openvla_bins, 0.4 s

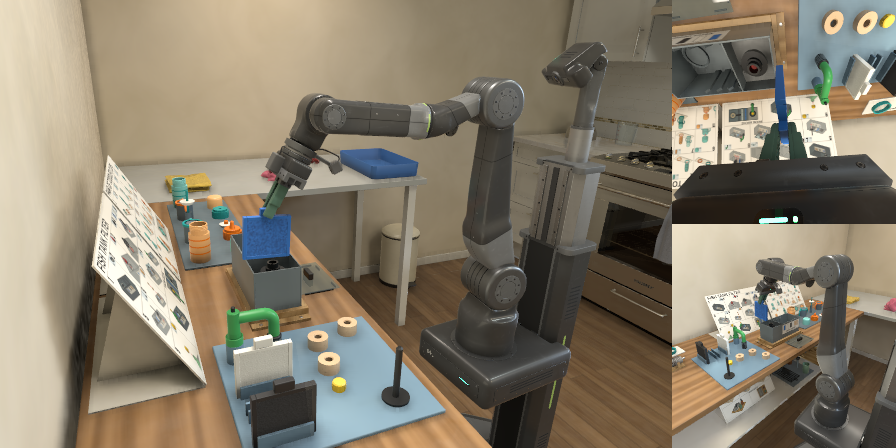R -140 -27 977, -47 88 10, 38 31 -87, 11. Base. Camera 573, 3 -94 -34

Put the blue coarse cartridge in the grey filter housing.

117 113 198 127 127 130 1 128 128 128
